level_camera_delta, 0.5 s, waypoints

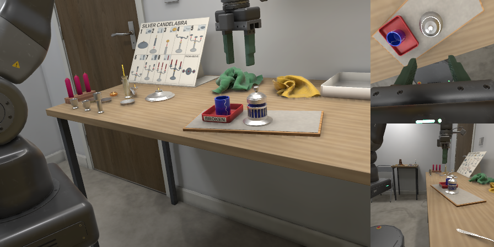R 119 147 841, 0 100 0, 57 0 -82, 60. Camera 335, -4 33 94, 99 12 0

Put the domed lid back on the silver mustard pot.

done
